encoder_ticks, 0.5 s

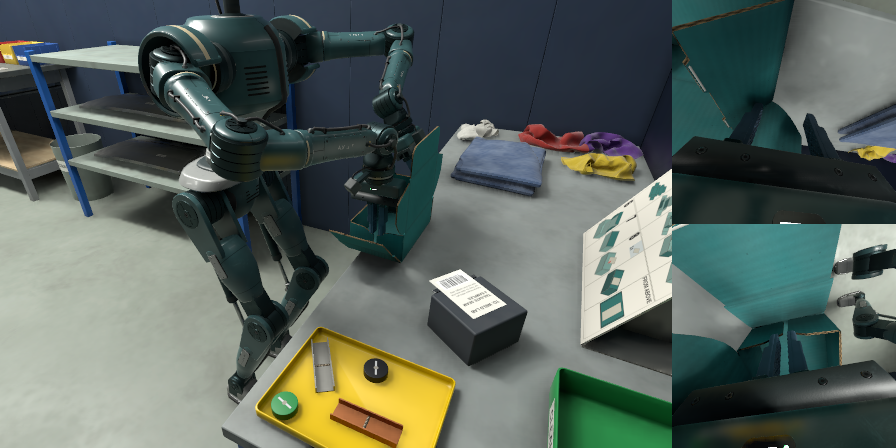R joints 75 31 -90 96 74 -83 -21, 463 -110 873, 4 -1 -100, -100 5 -4, 11. L joints 95 34 -115 113 49 -66 92, 504 118 924, 55 0 -83, 3 100 2, 58. Torso joints 418. Base. Camera 729 -848 1341, -39 77 -50, 89 45 0
2899,2401,1020,3139,2889,1105,1812,11,3130,2432,743,3330,2605,1295,3089,58,418,0,0,2048

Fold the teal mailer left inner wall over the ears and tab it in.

2892,2399,1017,3129,2886,1114,1804,14,3074,2338,720,3261,2559,1307,3153,60,417,0,0,2048
